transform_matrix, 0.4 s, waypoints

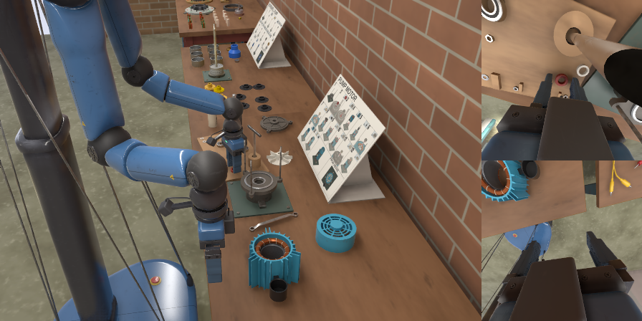R 307 -468 225, 0 0 -100, -6 -100 0, 94. L 424 152 33, 0 -1 -100, 30 -95 1, 37. Base. Camera 284 -1138 906, 11 83 -55, 99 -14 -2
right matrix: 0.998 -0.056 0.001 0.307 -0.056 -0.998 0.001 -0.468 0.001 -0.001 -1.000 0.225; gripper: 0.094
left matrix: 0.953 0.301 0.003 0.424 0.302 -0.953 -0.011 0.152 -0.001 0.011 -1.000 0.033; gripper: 0.037
base: 0.000 0.000 0.000

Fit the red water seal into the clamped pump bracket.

right matrix: 0.998 -0.056 0.001 0.307 -0.056 -0.998 0.000 -0.468 0.001 -0.001 -1.000 0.225
left matrix: 0.953 0.304 0.002 0.425 0.304 -0.953 -0.007 0.152 0.000 0.007 -1.000 0.028
